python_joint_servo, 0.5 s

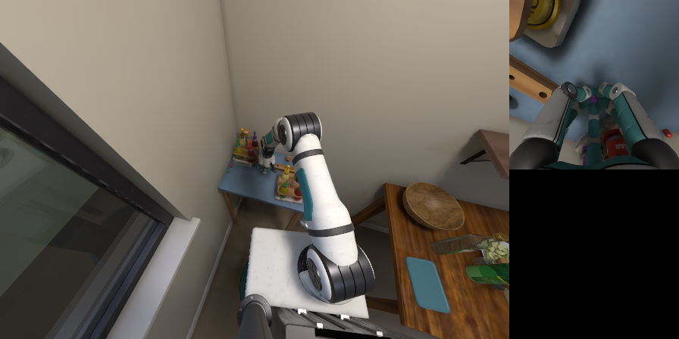R joints -18 63 83 0 33 -48, 623 186 33, 0 0 -100, 41 91 0, 9, tips 0 -12 146, 12 -4 146, 7 9 145, -8 10 146, -12 -3 145. Torso joints 862. Base. Camera 14 196 945, 55 6 -83, 10 -99 0
arm.servo_j([-0.317, 1.107, 1.448, 0.001, 0.582, -0.837])
arm.gripper.move(0.009)
arm.move_thumb(0.000, -0.012, 0.146)
arm.move_index(0.012, -0.004, 0.146)
arm.move_middle(0.007, 0.009, 0.145)
arm.move_ring(-0.008, 0.010, 0.146)
arm.move_little(-0.012, -0.003, 0.145)
torso.move(0.862)
base.move(0.000, 0.000, 0.000)

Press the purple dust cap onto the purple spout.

arm.servo_j([-0.250, 0.878, 1.587, 0.002, 0.673, -0.905])
arm.gripper.move(0.000)
arm.move_thumb(0.000, 0.001, 0.138)
arm.move_index(-0.007, 0.002, 0.133)
arm.move_middle(-0.003, -0.004, 0.135)
arm.move_ring(0.004, -0.005, 0.134)
arm.move_little(0.004, 0.001, 0.135)
